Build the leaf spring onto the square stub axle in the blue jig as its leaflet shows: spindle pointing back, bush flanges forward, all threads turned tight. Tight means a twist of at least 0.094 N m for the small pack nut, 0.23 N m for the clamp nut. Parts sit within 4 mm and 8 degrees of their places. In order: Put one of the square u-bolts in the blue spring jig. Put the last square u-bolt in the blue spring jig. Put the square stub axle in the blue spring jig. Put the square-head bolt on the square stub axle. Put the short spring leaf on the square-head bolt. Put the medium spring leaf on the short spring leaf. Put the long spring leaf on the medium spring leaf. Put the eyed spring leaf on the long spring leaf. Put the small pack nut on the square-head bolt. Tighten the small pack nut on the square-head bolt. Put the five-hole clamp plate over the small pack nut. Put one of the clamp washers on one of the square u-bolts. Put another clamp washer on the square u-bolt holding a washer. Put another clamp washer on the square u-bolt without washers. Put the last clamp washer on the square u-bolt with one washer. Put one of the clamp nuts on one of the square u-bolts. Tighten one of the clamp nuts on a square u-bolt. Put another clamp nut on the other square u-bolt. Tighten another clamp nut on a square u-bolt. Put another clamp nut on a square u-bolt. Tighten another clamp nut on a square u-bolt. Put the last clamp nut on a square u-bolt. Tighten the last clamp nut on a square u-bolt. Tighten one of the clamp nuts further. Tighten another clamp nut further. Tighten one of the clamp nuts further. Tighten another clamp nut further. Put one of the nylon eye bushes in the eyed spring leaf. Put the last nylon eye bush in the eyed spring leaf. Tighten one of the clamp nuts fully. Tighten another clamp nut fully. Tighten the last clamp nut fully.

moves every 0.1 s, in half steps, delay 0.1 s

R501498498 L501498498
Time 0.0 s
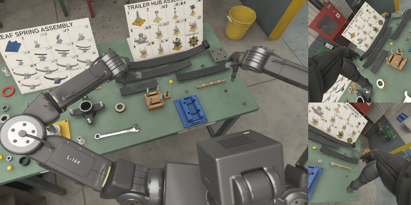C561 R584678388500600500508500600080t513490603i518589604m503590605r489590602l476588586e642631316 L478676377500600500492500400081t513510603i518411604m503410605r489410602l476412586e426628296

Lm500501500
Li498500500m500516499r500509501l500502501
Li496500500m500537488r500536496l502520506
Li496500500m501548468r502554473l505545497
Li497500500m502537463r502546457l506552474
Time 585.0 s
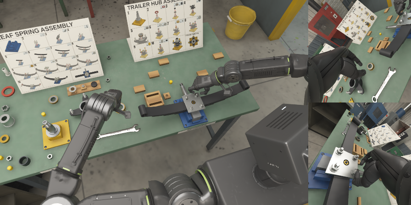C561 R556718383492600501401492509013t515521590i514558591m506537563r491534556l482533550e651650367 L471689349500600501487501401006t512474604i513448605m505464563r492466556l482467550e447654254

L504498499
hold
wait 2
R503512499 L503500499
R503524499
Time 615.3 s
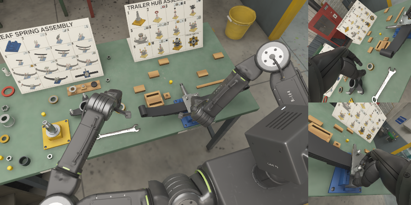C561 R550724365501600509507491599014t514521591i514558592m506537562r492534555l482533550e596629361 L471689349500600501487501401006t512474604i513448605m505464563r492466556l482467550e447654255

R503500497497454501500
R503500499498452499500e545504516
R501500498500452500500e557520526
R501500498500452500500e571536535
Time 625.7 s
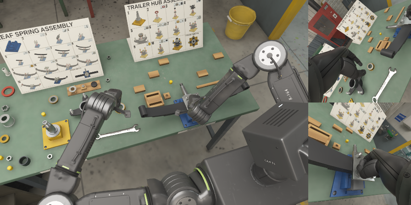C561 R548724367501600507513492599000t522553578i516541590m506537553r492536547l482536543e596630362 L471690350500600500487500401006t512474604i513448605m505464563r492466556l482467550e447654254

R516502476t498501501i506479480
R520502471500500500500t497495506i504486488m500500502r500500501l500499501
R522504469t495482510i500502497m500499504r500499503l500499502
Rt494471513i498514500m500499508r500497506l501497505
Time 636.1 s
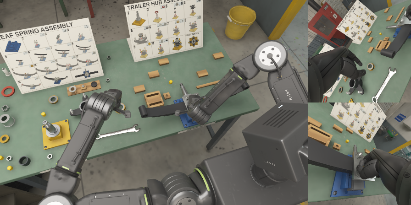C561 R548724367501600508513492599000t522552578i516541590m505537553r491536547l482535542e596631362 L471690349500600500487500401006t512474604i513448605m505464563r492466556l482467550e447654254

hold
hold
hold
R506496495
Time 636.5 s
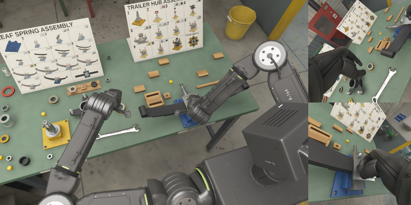C561 R547724367501600508513492599000t522553578i516541590m505537553r491536547l482535542e596631362 L471690350500600500487500401006t512474604i513448605m505464563r492466556l482467550e447654254

Rt497501501
Rt498505500i506478480
Rt498506499i506478478
hold
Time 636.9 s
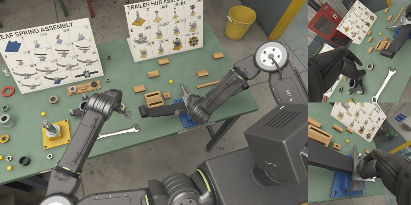C561 R547723367501600508513492599000t522552578i517540590m505537553r491536547l482535542e596631362 L471689349500600501487501401006t512474604i513448605m505464563r492466556l482467550e447654254

R507500490t498505499i506479479m500501499r500500499
R514500483t496498504i503487487m500500502r500500501l500499501
R517502478t493482510i500503497m500500504r500499504l501497503
R520502477t494471512i498516501m500498507r500498507l501498507
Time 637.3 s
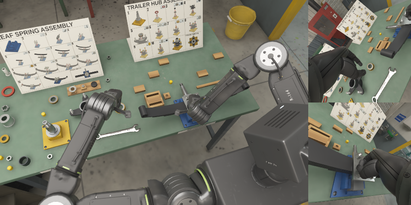C561 R547723367501600508513492599000t522552579i516541591m505538553r491536547l482535543e596631362 L471690349500600500487500401006t512474604i513448605m505464563r492466556l482467550e447654254

R519502481502500501500t495471512i498517501m500499507
R519502487502498501500t496475510i498516500r500500502
Rt496482506i499509499m500500504r500500502
R504508501500498500500t494485505i499504500l500500501
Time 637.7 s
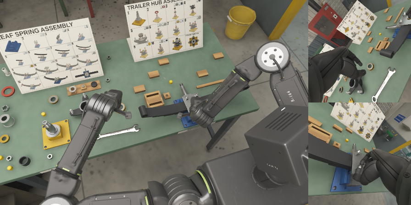C561 R549723364501600508513492599004t518531586i514558591m505536560r491534554l482533549e596630362 L471689348500600501487501401006t512474604i513448605m505464563r492466556l482467550e447654254

Rt497494502i500498501
Rt499500500
Ri501496500r500500501
Ri500498500
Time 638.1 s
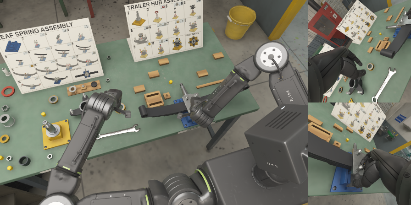C561 R549724364501600508512492599016t514519591i514559592m505536563r491534555l482533550e596631362 L471689349500600500487500401006t512474604i513448605m505464563r492466556l482467550e447654255

Rt501502500
hold
hold
hold
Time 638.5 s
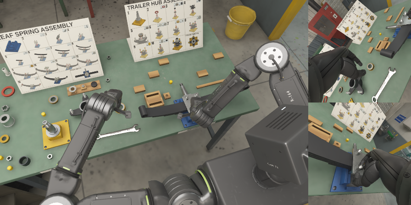C561 R549724364501600508512492599013t514521591i514558592m505536563r491534556l482533550e596631362 L471689349500600501487501401006t512474604i513448605m505464563r492466556l482467550e447654255

Rm500501500
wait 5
R502498501500484500500
R502498501500468500500
R502498501500458500500
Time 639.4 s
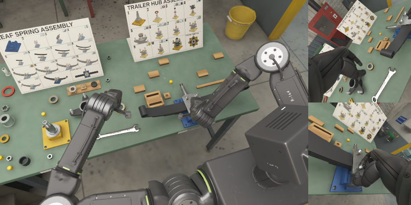C561 R549724364500600508507492599013t515521591i514558592m505537562r491534556l482533550e596631362 L471689349500600501487501401006t512474604i513448605m505464563r492466556l482467550e447654255

R502500501500456500500
R502500501498456499500m500499500
R502500501498454499500e547508517
R500498500500454500500e561520526
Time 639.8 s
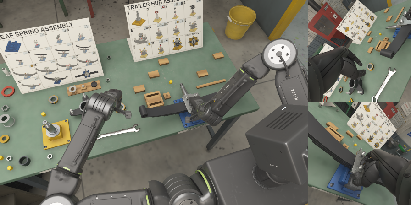C561 R549724364499600508483492598013t515521591i514558592m505537562r491534556l482533550e601629363 L471689349500600501487501401006t512474604i513448605m505464563r492466556l482467550e447654255

R500500500499454502500e565528527
R500500500499456502500
R502500501500456500500m500501501e558518516
R502500501500456500500m500501502e560522515
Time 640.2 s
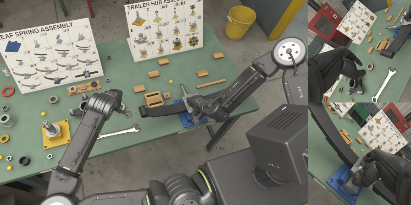C561 R549724365496600507454492588013t515521591i514558592m505536561r491534556l482533550e612632367 L472689349500600501487501401006t512474604i513448605m505464563r492466556l482467550e447654255

R500500500500458500500e560526515
R502500501500470500500
hold
Rm500501502
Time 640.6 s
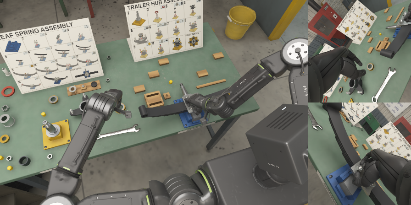C561 R549724365495600506435492576013t515521591i514558592m505536562r491534556l482533550e621636369 L472689349500600501487501401006t512474604i513448605m505464563r492466556l482467550e447654255

R501500498
hold
Rt500505500i501495500m499500500
Rm500499500
Ri501495500
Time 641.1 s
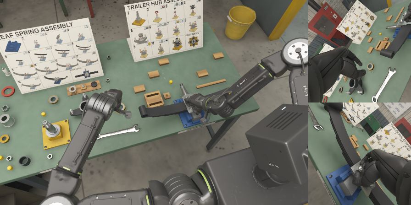C561 R549724365495600506434492575012t515522591i514557592m505537563r491534556l482533550e622636369 L471689349500600501487501401006t512474604i513448605m505464563r492466556l482467550e447654255

Ri500495500
Rt499497500i500495500
Rt500498499i500499499
Rt501508495i502490494m500500498r500500499l500500499
Rt502519490i504482487m500500497r500500497l500500498
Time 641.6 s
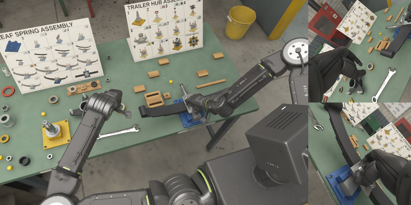C561 R549724365495600506434492575007t514524591i515552593m505536563r491534556l482533550e622636369 L471689349500600501487501401006t512474604i513448605m505464563r492466556l482467550e447654255

Rt503524485i505478482l501500498
Rt503523486m500500497l501500498
Rt503524485i505476482m500500497r500500498l501501498
Rr500500498
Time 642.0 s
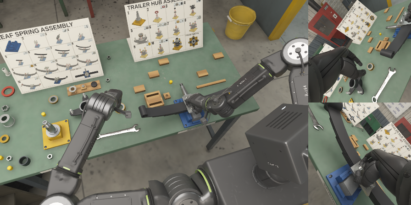C561 R549724365495600506435493575005t515526590i515552592m505536559r491534553l482533548e622636369 L471689349500600501487501401006t512474604i513448605m505464563r492466556l482467550e447654255

Ri505476481m500500497r500500498l500500498
Rr500500498l500500498
hold
Ri506475480m500500498r500501498l500500498
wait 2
Rm500501498r500501498l500501499
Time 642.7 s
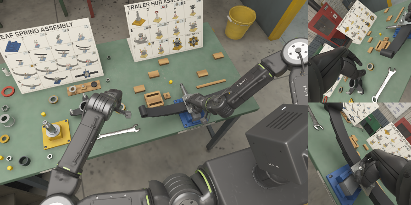C561 R549724365495600506434493575005t514527590i515552592m505537554r492535548l482534544e622636369 L471689349500600501487501401006t512474604i513448605m505464563r492466556l482467550e447654255

hold
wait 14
R501502498499510502500
R499502497499520502500
R499502497499528502500
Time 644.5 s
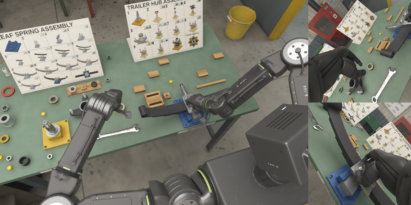C561 R549724365495600506437493577005t514527590i515552592m505537553r492536547l482535543e622636369 L471689349500600501487501401006t512474604i513448605m505464563r492466556l482467550e447654255

R501502498502530501500
R501502498502532501500
R501502498500532500500
R503502499500532500500
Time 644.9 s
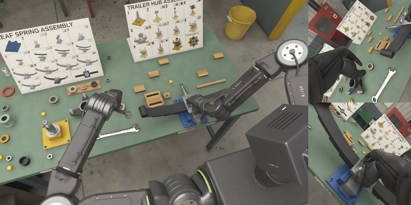C561 R549724365496600507452492587005t511527590i515552592m505537553r492536547l482535543e618638370 L471689349500600501487501401006t512474604i513448605m505464563r492466556l482467550e447654255

R503502499500532500500e469506499
R503502499500532500500
R503502499500532500500t508524484r500501499l500501500
R503502499500526500500e472504495
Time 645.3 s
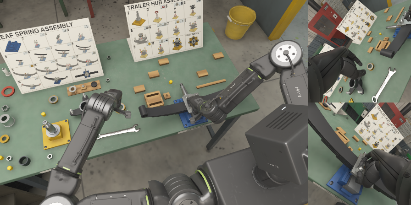C561 R549724365497600507466492594005t510527590i515552592m505537553r492536547l482535543e613639370 L471689349500600501487501401006t512474604i513448605m505464563r492466556l482467550e447654255

R504502499500520500500
R504502499502514501500e477494493
R504502499502514501500
R504502499500512500500e479494493
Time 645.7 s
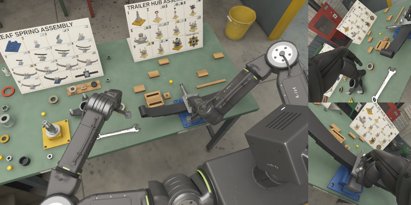C561 R549724365497600507479492597005t509527590i515552592m505537553r492536547l481535543e610639369 L471689349500600501487501401006t512474604i513448605m505464563r492466556l482467550e447654255

R504502499500512500500t511524483
R504502499501512498500e476488490
R504502499501514498500
R504502499500514500500e478490491
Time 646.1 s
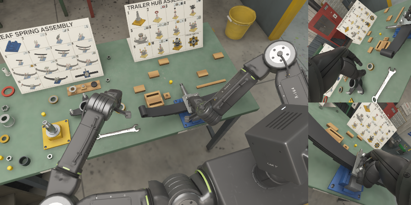C561 R548724365498600508484492598005t508527590i516552592m505537553r492536547l481535543e607637368 L471689349500600501487500401006t512474604i513448605m505464563r492466556l482467550e447654255

R503498499500498500500e502502501
Rt513524483e504504501
hold
hold
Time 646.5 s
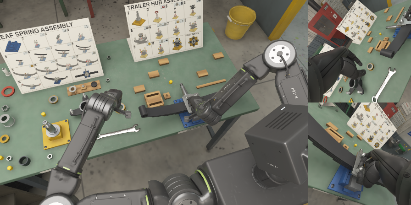C561 R548723365499600507484493598005t508527590i516552592m505537553r492536547l481535543e606636367 L471689349500600501487500401006t512474604i513448605m505464563r492466556l482467550e447654255

hold
R504500499502498501500t511521487i504478484
R507502498502492501500t505509496i501491495
R507502498502486501500t500499500i500501500
R506502500500486500500
